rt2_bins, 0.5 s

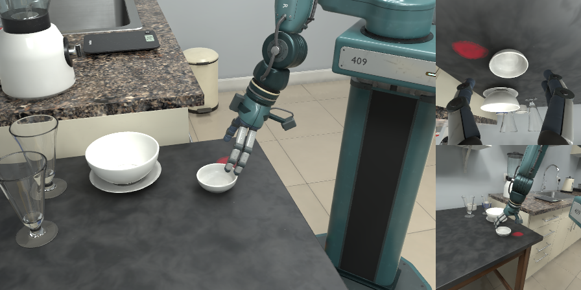R 387 -209 84, 25 -33 -91, 81 59 1, 105, tips 0 -60 122, 10 59 123, -10 59 123. Camera 1064 180 565, -73 -45 -51, -53 85 0

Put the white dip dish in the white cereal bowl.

0 137 117 100 127 127 130 3 128 128 128 128 128 128 128 128 128
